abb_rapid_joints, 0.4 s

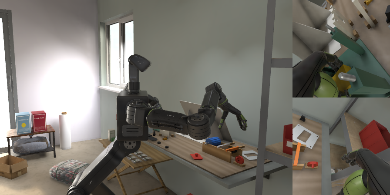R joints 85 39 -62 106 -121 96 -123, 527 -154 240, 0 0 -100, 100 0 0, 96, tips 15 -12 123, 21 106 124, 4 106 125, -13 107 122, -28 104 102. L joints 61 107 -91 73 151 -60 -111, 260 643 46, 14 11 -98, -66 75 -1, 43, tips 15 -18 124, 25 -76 125, 7 -76 125, -10 -43 56, -22 -41 51. Torso joints 348. Base. Camera 58 -1393 571, 2 99 -14, 100 -2 0
T_ROB_R: MoveAbsJ [85.0,39.2,-62.4,105.7,-120.6,96.5,-123.1], vmax, fine, tool0;
T_ROB_R: g_MoveTo 96.0;
T_ROB_R: Set_thumb [14.9,-12.0,123.1];
T_ROB_R: Set_index [21.1,105.6,124.2];
T_ROB_R: Set_middle [3.9,106.3,125.3];
T_ROB_R: Set_ring [-12.6,106.7,121.6];
T_ROB_R: Set_little [-28.2,104.4,102.2];
T_ROB_L: MoveAbsJ [60.7,107.0,-91.3,73.2,151.3,-60.4,-111.1], vmax, fine, tool0;
T_ROB_L: g_MoveTo 43.4;
T_ROB_L: Set_thumb [15.1,-17.6,124.3];
T_ROB_L: Set_index [25.0,-75.8,125.4];
T_ROB_L: Set_middle [6.9,-76.3,125.4];
T_ROB_L: Set_ring [-10.1,-42.7,56.1];
T_ROB_L: Set_little [-21.7,-41.4,51.3];
Set_torso [347.7];
Set_base [0.0,0.0,0.0];

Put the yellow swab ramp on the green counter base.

T_ROB_L: MoveAbsJ [60.9,106.5,-92.8,73.0,152.1,-59.3,-112.1], vmax, fine, tool0;
T_ROB_L: g_MoveTo 28.4;
T_ROB_L: Set_thumb [19.3,-59.2,109.3];
T_ROB_L: Set_index [22.4,-53.9,120.3];
T_ROB_L: Set_middle [6.0,-54.3,118.2];
T_ROB_L: Set_ring [-10.2,-43.0,55.8];
T_ROB_L: Set_little [-21.2,-41.4,51.3];
